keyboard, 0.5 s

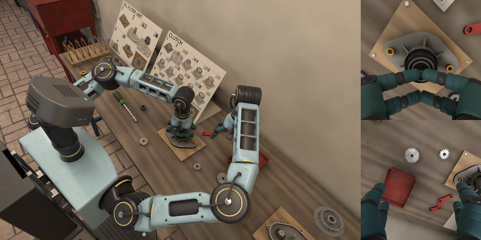R 220 670 477, 0 100 0, -88 0 48, 112, tips 19 -66 131, 19 66 131, -19 66 131, -19 -66 131. L 40 784 582, 0 100 1, 97 0 -23, 1, tips 19 9 108, 19 -9 108, -19 -6 107, -19 6 107. Base. Camera 850, 4 76 65, 100 -5 0

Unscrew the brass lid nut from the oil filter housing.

L> d17 w9 q59 x1 thumb 0 -3 -3 index 0 3 -3 middle 0 2 -2 ring 0 -2 -2
